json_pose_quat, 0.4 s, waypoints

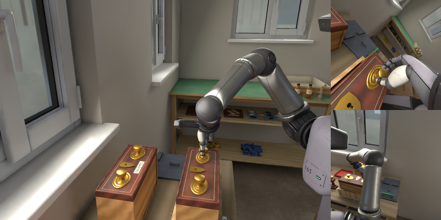R 441 -124 203, 0 0 -100, -36 -93 0, 23, tips 14 20 104, 20 56 105, 6 56 105, -9 36 47. Base. Camera 676 578 603, -14 -93 -34, -99 15 0
{"arm": {"position": [0.441, -0.124, 0.203], "rotation": [0.002, -0.983, 0.182, 0.001], "gripper": 0.023, "thumb": [0.014, 0.020, 0.104], "index": [0.020, 0.056, 0.105], "middle": [0.006, 0.056, 0.105], "ring": [-0.009, 0.036, 0.047]}, "base": [0.000, 0.000, 0.000]}

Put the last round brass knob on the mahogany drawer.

{"arm": {"position": [0.441, -0.123, 0.203], "rotation": [0.000, -0.994, 0.106, 0.000], "gripper": 0.029, "thumb": [0.014, 0.017, 0.104], "index": [0.020, 0.060, 0.105], "middle": [0.006, 0.060, 0.105], "ring": [-0.009, 0.035, 0.047]}}
